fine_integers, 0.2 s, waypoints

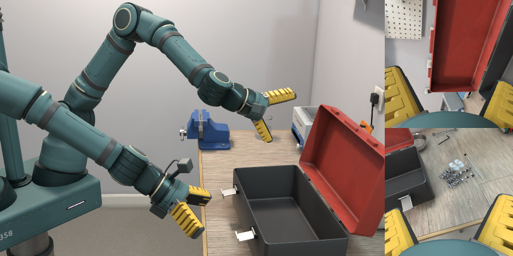R 686 114 232, 67 48 -56, 59 -81 0, 87. L 650 443 360, 57 70 -43, -27 -33 -90, 87. Camera 1254 -494 764, -66 66 -37, 71 70 -1
68586,11426,23160,-24235,-7852,-12824,8715,65007,44284,36005,-19208,6851,-4321,8715

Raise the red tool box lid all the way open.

done
